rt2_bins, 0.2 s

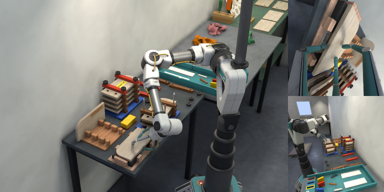R 501 41 59, 55 -43 -71, 56 -44 70, 52, tips 0 -36 199, 26 15 198, -27 16 198. Base. Camera 626 1570 1437, -8 -82 -57, -99 10 0

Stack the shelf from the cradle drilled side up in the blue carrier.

0 128 128 133 128 128 128 251 128 144 124 109 118 122 146 117 121 128 128 128
